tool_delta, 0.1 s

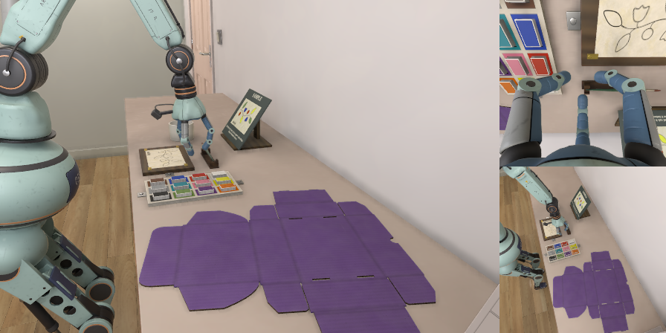R -162 346 1081, 9 100 4, 22 -6 97, 43, tips 0 -29 146, 25 14 146, -26 15 146. Base. Camera 418, 0 35 94, 100 0 0

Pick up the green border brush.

R498513501500502482499t500500500i500500500m500500500 B500500500
